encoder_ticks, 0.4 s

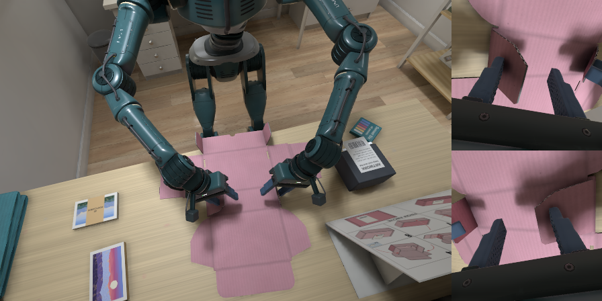R joints 71 23 -83 57 96 -61 30, 604 -87 60, 11 45 -89, -2 -89 -45, 55. L joints 76 17 -93 51 107 -59 25, 606 57 63, 6 -46 -89, -1 -89 46, 55. Torso joints 421. Base. Camera 814 -71 697, -51 1 -86, 14 99 -7
2851,2306,1108,2694,3140,1357,2385,55,2910,2244,993,2625,3270,1377,2336,55,421,0,0,2048

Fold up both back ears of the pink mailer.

2865,2299,1103,2702,3118,1336,2415,55,2919,2233,990,2637,3245,1371,2370,55,421,0,0,2048
